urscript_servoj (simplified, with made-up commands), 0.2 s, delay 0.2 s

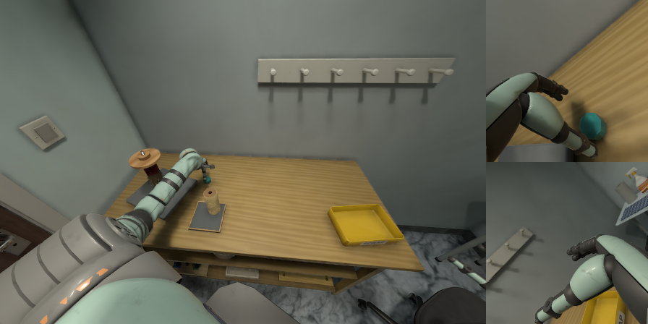R joints -13 25 4 131 29 -23 106, 430 -271 308, 68 72 11, 73 -68 -4, 81, tips 13 -10 103, 18 89 104, 3 90 105. L joints 10 40 10 83 42 -75 54, 466 542 79, 4 -3 -100, -78 -62 -1, 80, tips 13 7 104, 18 -86 105, 3 -85 106. Torso joints 339. Base. Head 33 40. Camera 84 47 677, 61 42 -67, 54 -84 -2
right: servoj([-0.2248, 0.4421, 0.0668, 2.2788, 0.5145, -0.3972, 1.8502])
right: rq_move(0)
right: set_thumb([0.013, -0.010, 0.103])
right: set_index([0.018, 0.089, 0.104])
right: set_middle([0.003, 0.090, 0.105])
left: servoj([0.1773, 0.6945, 0.1686, 1.4485, 0.7258, -1.3151, 0.9462])
left: rq_move(2)
left: set_thumb([0.013, 0.007, 0.104])
left: set_index([0.018, -0.086, 0.105])
left: set_middle([0.003, -0.085, 0.106])
set_torso([0.339])
set_base([0.000, 0.000, 0.0000])
set_head([0.5765, 0.6993])

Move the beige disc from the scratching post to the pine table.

left: servoj([0.1962, 0.6970, 0.3372, 1.6873, 0.8106, -1.7126, 1.2657])
left: rq_move(0)
left: set_thumb([0.013, 0.008, 0.105])
left: set_index([0.018, -0.086, 0.106])
left: set_middle([0.004, -0.086, 0.106])
set_base([0.000, 0.000, -0.0002])
set_head([0.5752, 0.6993])
